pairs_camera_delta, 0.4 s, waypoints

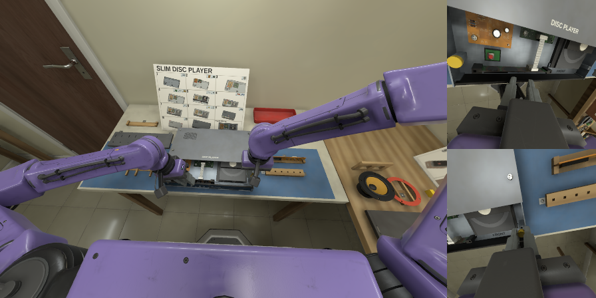R 108 93 563, 0 57 82, 100 5 -4, 14. L -133 121 562, 37 54 76, 93 -16 -34, 24. Base. Head 2 55. Camera 590, 0 -57 -82

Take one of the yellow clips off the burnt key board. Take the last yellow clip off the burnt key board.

R: position x=+0 y=+4 z=+6 rotation rx=-0.1 ry=+0.0 rz=+0.0 grip=-14 | L: position x=+7 y=-12 z=-4 rotation rx=-0.5 ry=-2.0 rz=+1.4 grip=+1 | base forward=+0 left=+0 turn_left=+0.0
